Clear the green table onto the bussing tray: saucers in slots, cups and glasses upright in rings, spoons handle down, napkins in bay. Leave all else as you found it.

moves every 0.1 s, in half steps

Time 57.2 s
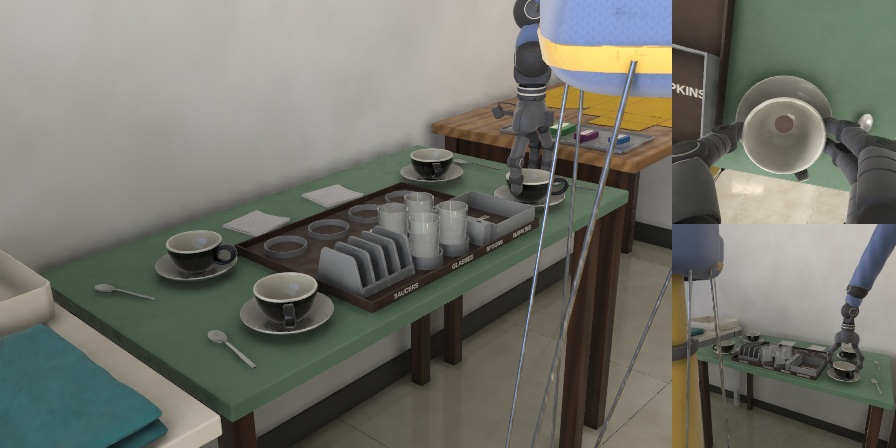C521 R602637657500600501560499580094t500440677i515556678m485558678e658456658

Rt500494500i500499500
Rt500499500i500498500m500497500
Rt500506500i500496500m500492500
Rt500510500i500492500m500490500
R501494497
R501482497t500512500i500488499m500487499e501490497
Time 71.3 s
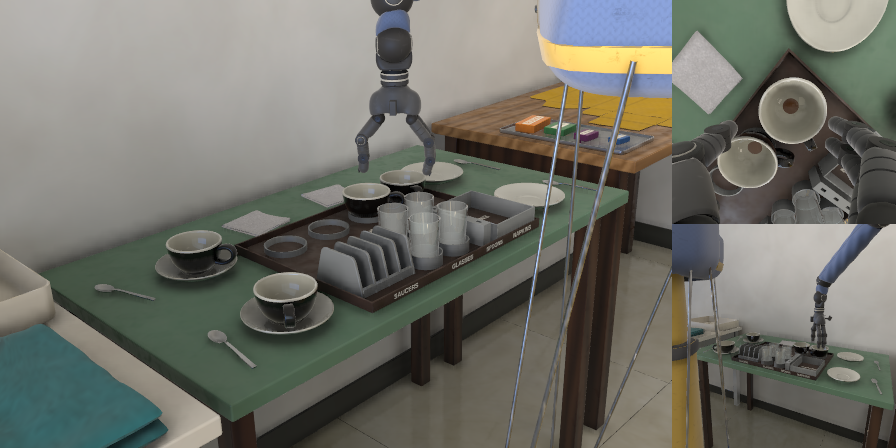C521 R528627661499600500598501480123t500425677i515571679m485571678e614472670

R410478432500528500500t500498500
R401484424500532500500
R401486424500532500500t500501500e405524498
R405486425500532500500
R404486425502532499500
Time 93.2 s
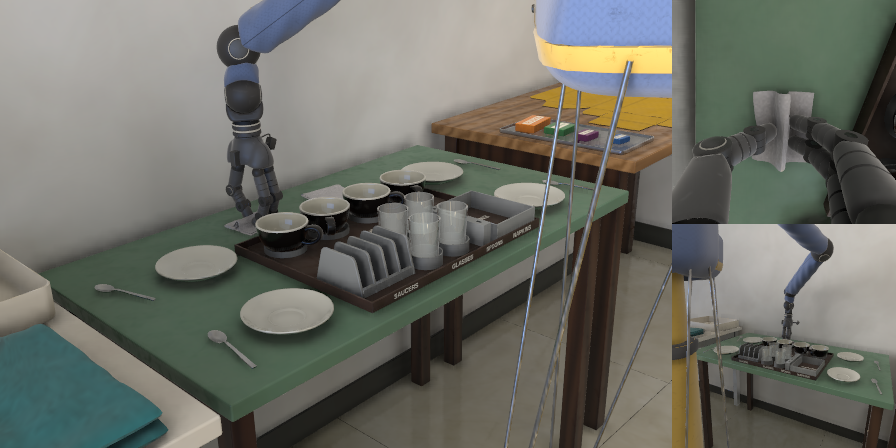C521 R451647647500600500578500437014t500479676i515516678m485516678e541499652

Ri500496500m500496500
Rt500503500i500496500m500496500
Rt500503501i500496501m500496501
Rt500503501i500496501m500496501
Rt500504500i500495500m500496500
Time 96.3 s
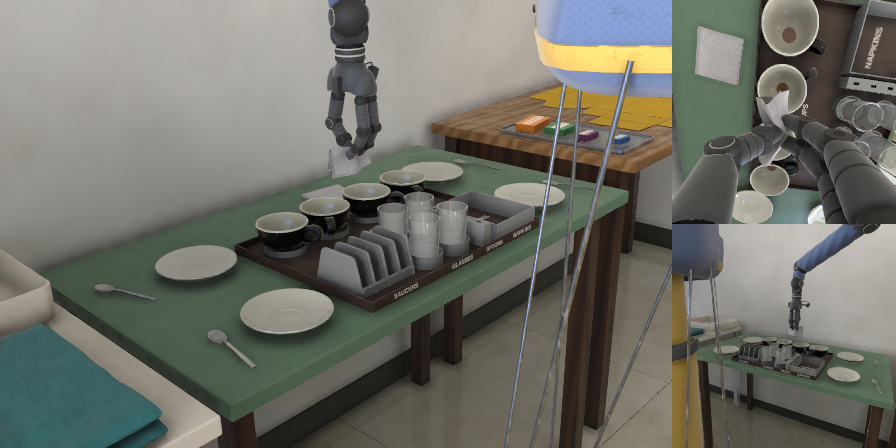C521 R509609635499600501573501432000t500488676i515505678m485505678e597474670

R620488474499504498500
R620492474
R622498475499504498500
R620502475
R620508474497504499500
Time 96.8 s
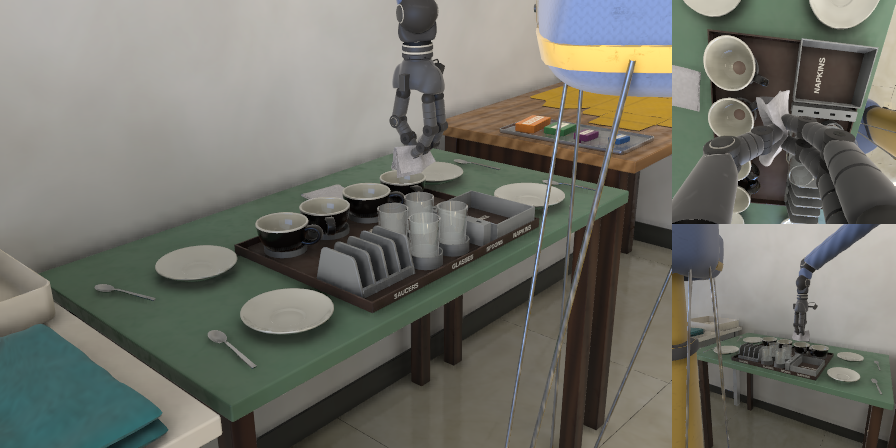C521 R542609629500600501571501430000t500488676i515505678m485505678e623468669

R620516474
R618526476500504500500
R612536476
R600554479500502500500
R580570482
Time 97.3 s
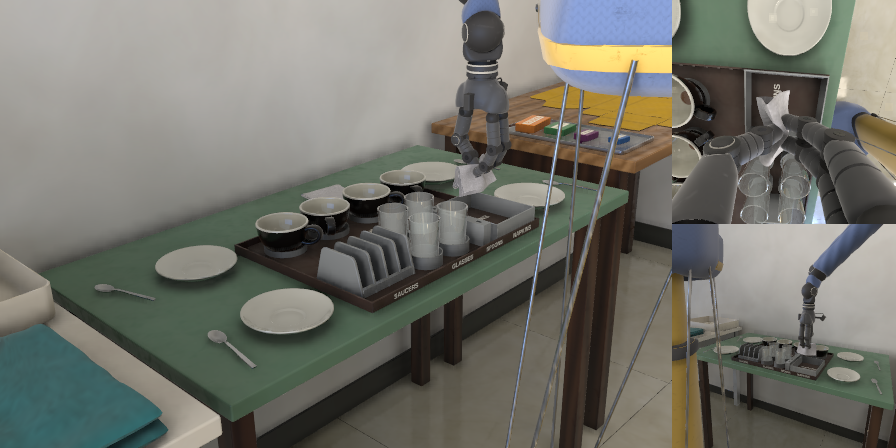C521 R571620623500600501569501428000t500488676i515505678m485505678e641461665

R549574489498502501500
R522570495
R506564498500500500500
R501558497
R501548497
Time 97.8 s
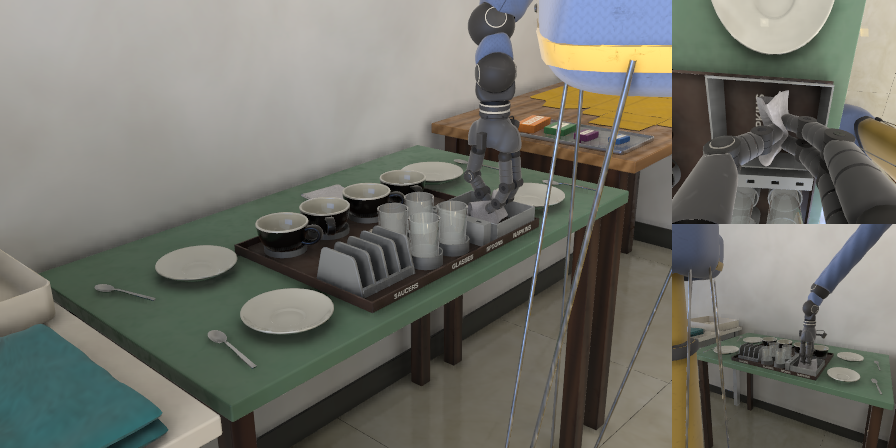C521 R576639622500600500569500427000t500488676i515505678m485505678e634468667

R503540495
R501522496
hold
hold
Rm500483491
R500494500t500513493i500493495m500493495
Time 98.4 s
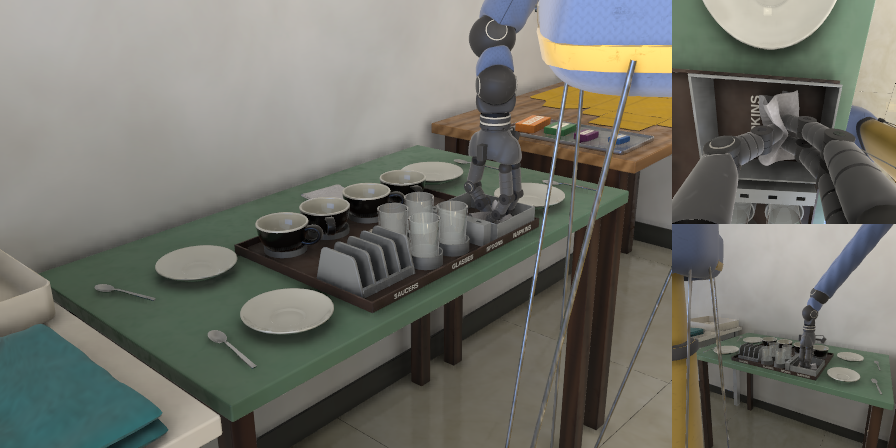C521 R576643622500600500568500427000t500488676i515505678m485505678e630471667

Rt500493498i500513499m500513499
R501494497t500480500i500524500m500519500
R501488497t500476502i500523501m500523501
R501480497t500482502i500520501m500521501
R501466497t500493501i500510501m500512501
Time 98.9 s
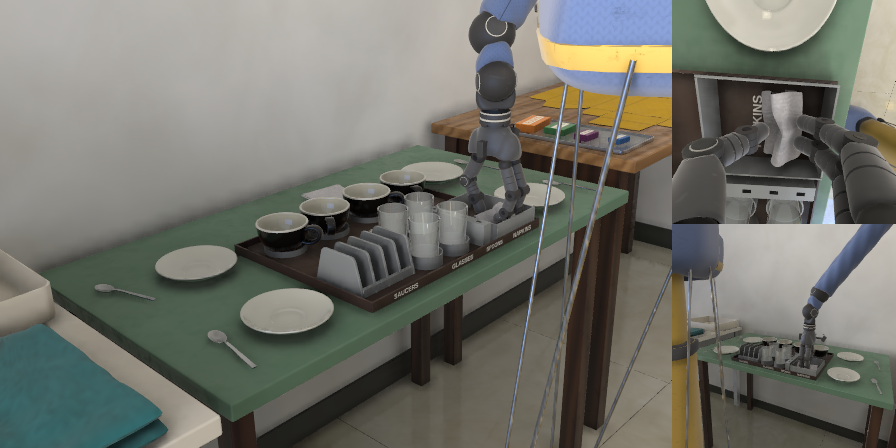C521 R576641622500600500568500427038t500467677i515528678m485527678e632470667

R499454498t500499500
R489448505
R476448516500502500500
R449454537500504500500
R426462558500504500500
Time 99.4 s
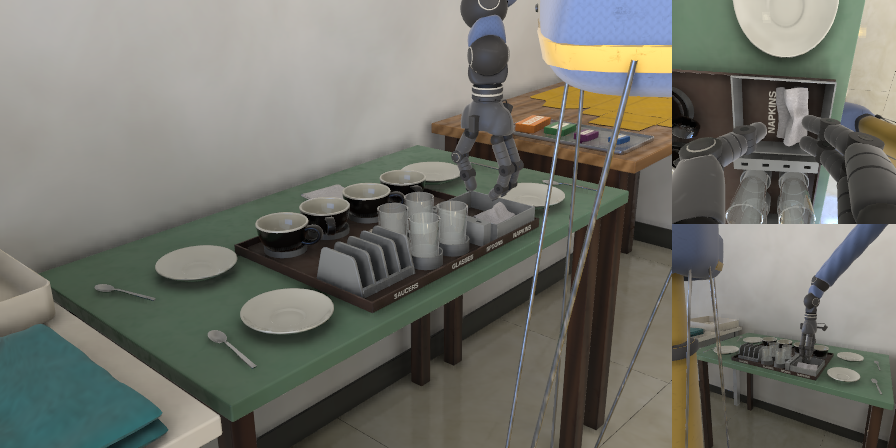C521 R570628626499600500568501426044t500466677i515533678m485533678e637464666

R411470570499504498500
R409474570499506498500
R407478571502506499500
R407482571e445516513
R407488571502504499500e435516512
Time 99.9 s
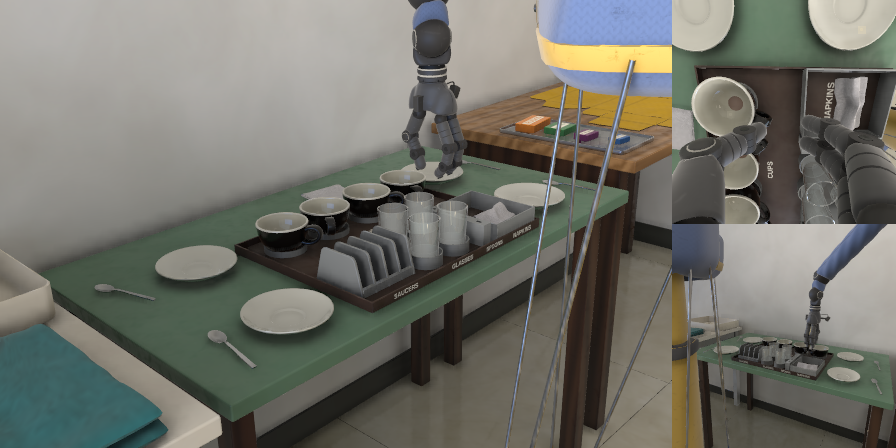C521 R547623645500600500565500424044t500466677i515533678m485533678e628468668

R393490581503506501500
R385492588500506500500
R396498578500506500500
R409508570
R411512570503504501500
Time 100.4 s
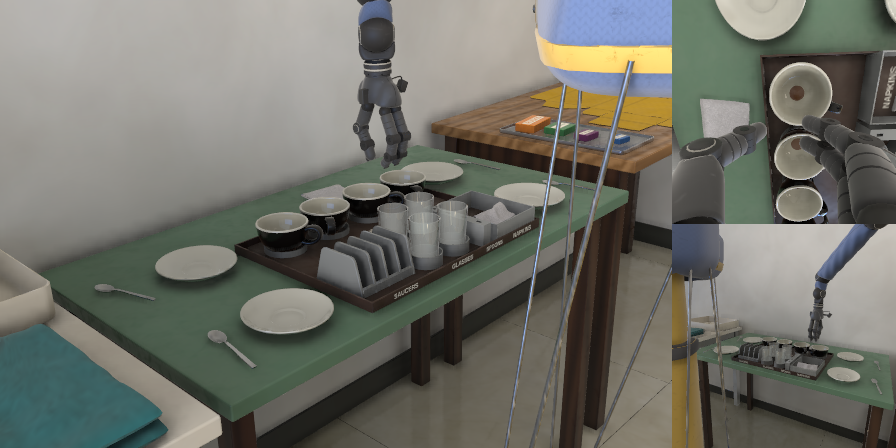C521 R519623667500600499561499421044t500466677i515533678m485533678e608473670

R412522567503506501500e405528498
R413534565
R422552558503504501500
R439566548
R465562528
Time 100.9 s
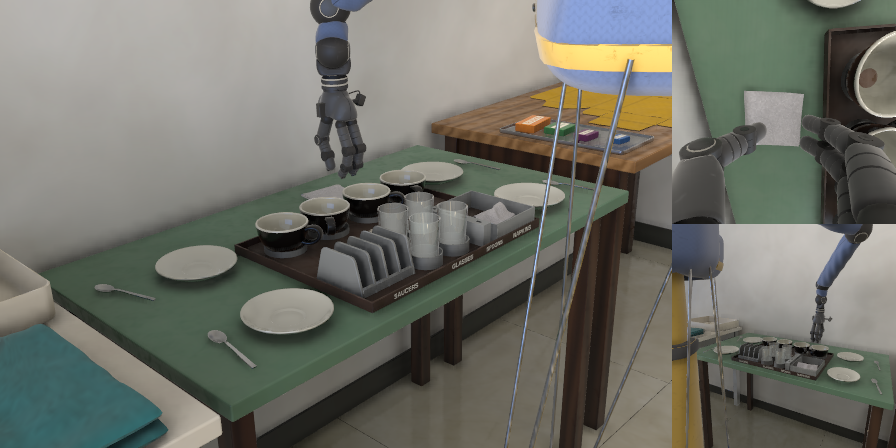C521 R497635684500600499558499418044t500466677i515533678m485533678e583483668

R486548510
R501524502
hold
R503496497
hold
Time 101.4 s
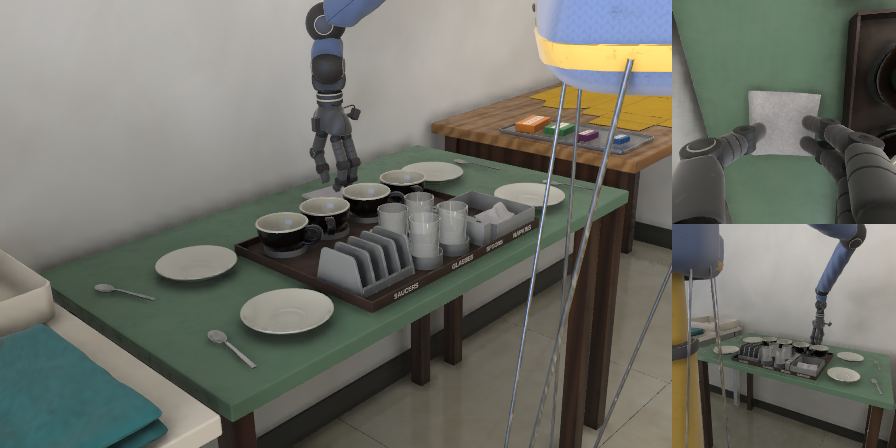C521 R495642686500600500558500418044t500466677i515533678m485533678e579487667

R499498498
R497500499502498499500
R495504497502496499500
R495506497
R497506497500498500500
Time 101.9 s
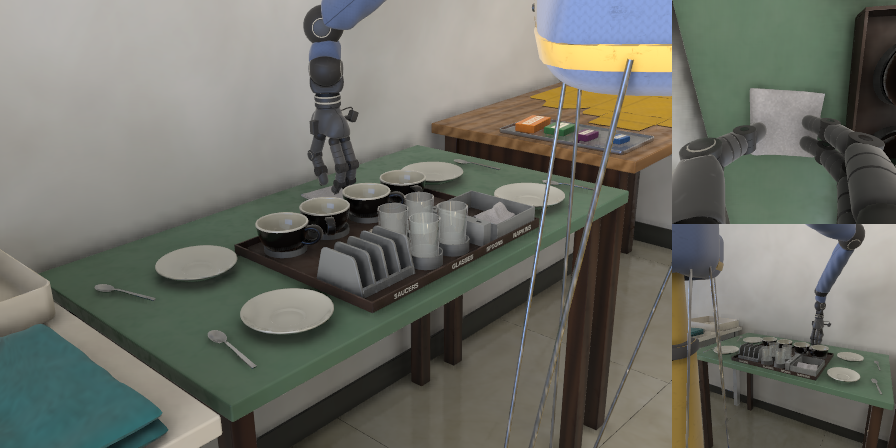C521 R494644686500600501559501419044t500466677i515533678m485533678e577488666

R499506496
R501506496
R501508497
R501508497
R501508497
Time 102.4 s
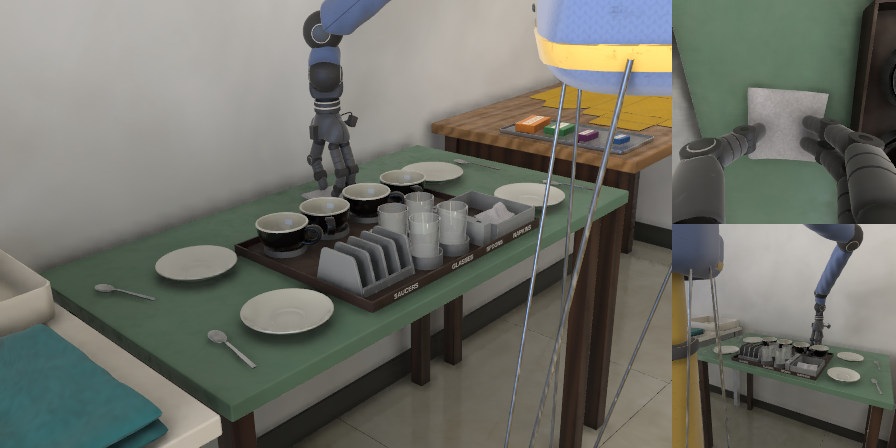C521 R493647686500600500560500420044t500466677i515533678m485533678e576490666

R501506497
R501506497
R501496497
hold
hold
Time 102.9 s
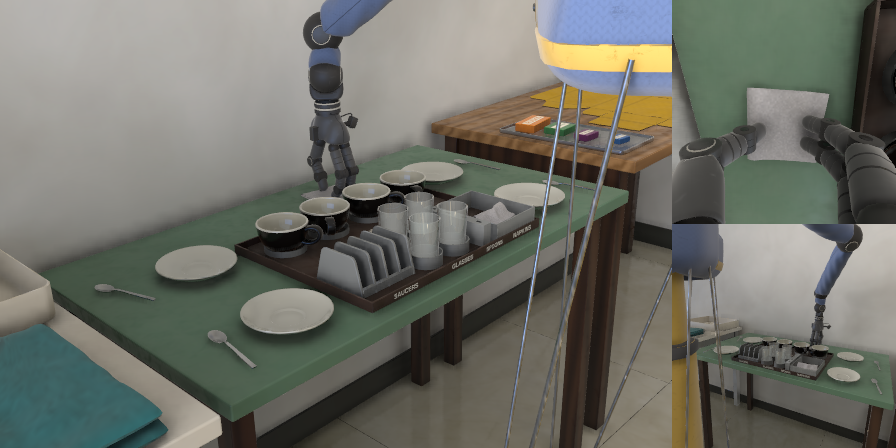C521 R493647686500600500560500420044t500466676i515533678m485533678e575490665

hold
hold
Rm500499500
hold
Rt500505500i500495500m500495500
R501500497m500495500
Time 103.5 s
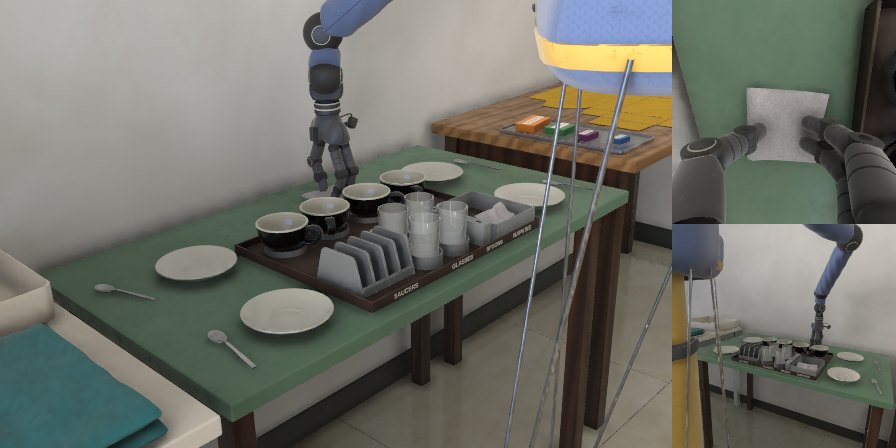C521 R493647686500600500560500420040t500468676i515531678m485531678e575490665

Rt500505500i500495500m500495500
Rt500505500i500495500m500495500
R502500499t500505500i500495500m500495500
Rt500505500i500495500m500495500
R501502497t500505500i500495500m500495500
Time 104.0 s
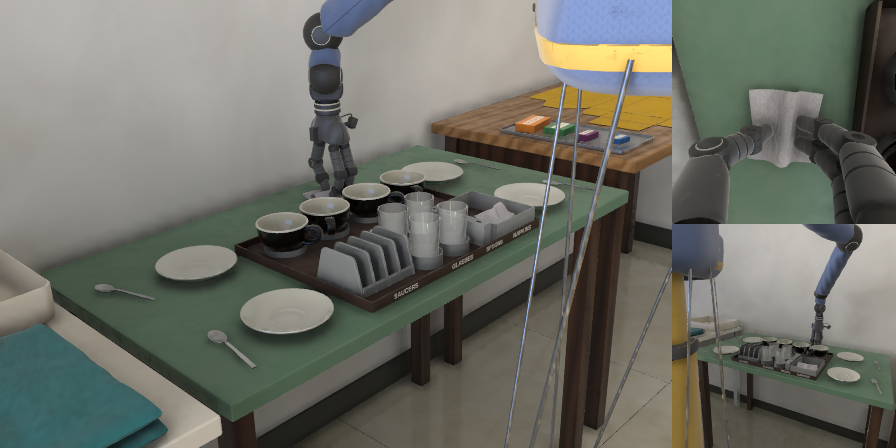C521 R493647686500600500560500420026t500475676i515524678m485524678e575490665

Rt500505500i500495500m500495500
R503500497t500504500i500495500m500496500
Rt500504500i500496500m500496500
Rt500504500i500496500m500496500
R501502497t500504500i500496500m500496500
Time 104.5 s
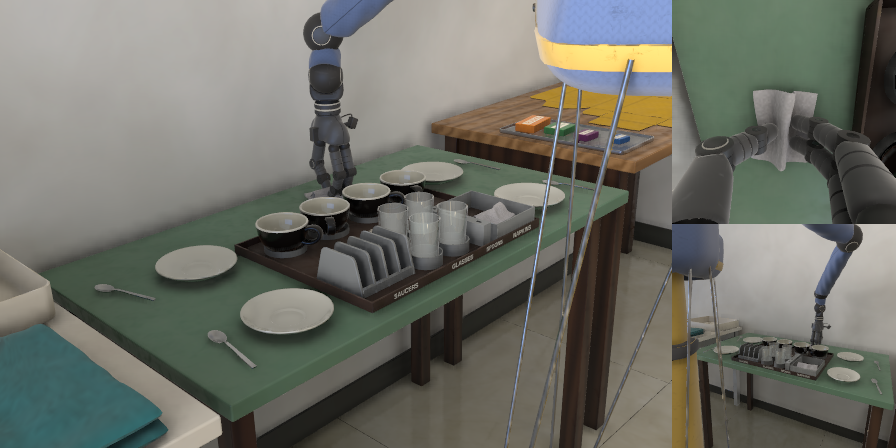C521 R493648686500600501560501420013t500482676i515517678m485518678e575490665

Rt500504500i500496500m500496500
Rt500504501i500496501m500496501
R503500497t500504501i500496501m500496501
Rt500504500i500496500m500496500
Rt500505500i500495500m500495500
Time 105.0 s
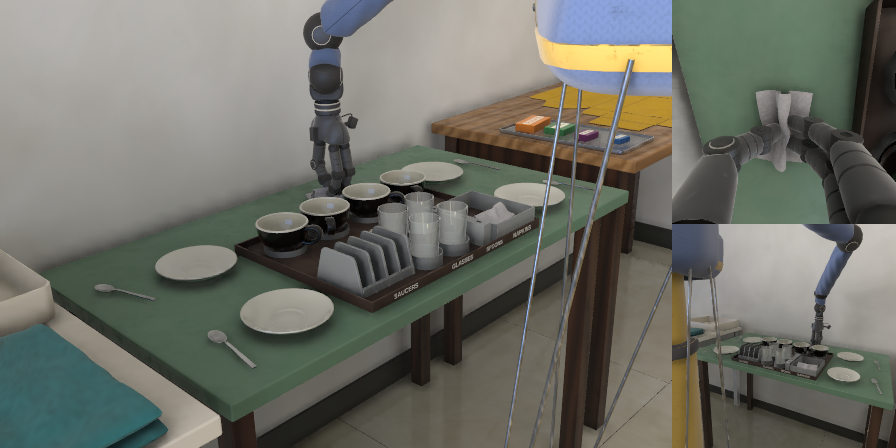C521 R493647686500600501560501420003t500487677i515512678m485512678e575490665

Rt500505500i500494500m500495500
Rt500501500m500495500
Rt500500499i500498499m500494499
Rt500500499m500494499
Rt500502499i500497499m500497499
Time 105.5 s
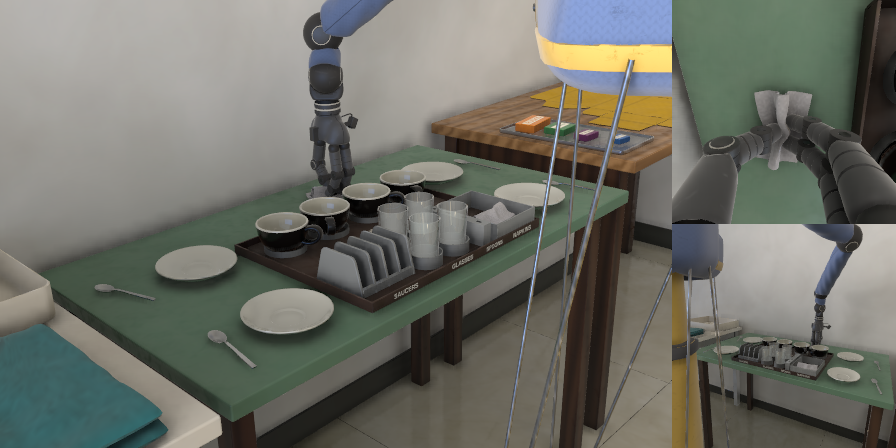C521 R493647686500600500560500420000t500486677i515511678m485507678e575490665

R501500497t500511496i500491497m500494497
Rt500519492i500484494m500487494
Rt500525487i500479490m500482491
Ri500482491
hold
R503500497
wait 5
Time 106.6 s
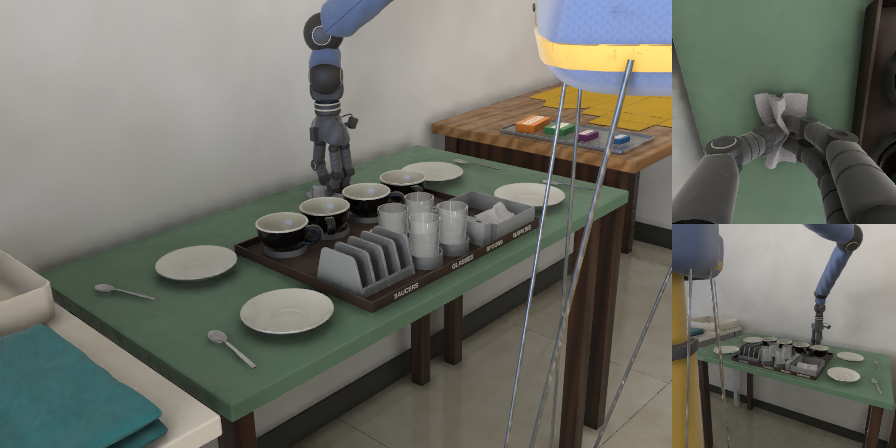C521 R493647686500600500560501420000t500489676i515507677m485507678e575490665

R501480497
R501464497
R502452499
R503446497
R508434493
